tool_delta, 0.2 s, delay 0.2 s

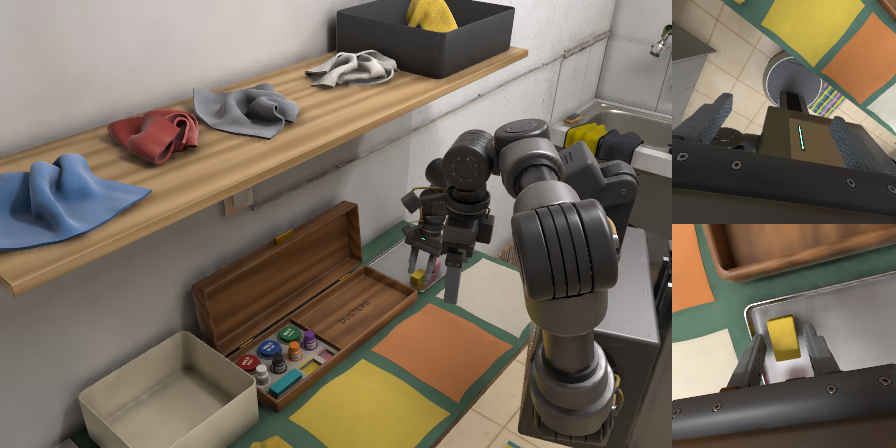R 235 1025 1438, -17 97 -19, -75 0 66, 43. L 200 605 843, 0 100 0, 32 0 95, 110. Base. Camera 1060, 0 52 86, 100 0 0

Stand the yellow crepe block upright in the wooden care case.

R500499502500500500478 L500500500 B500500500
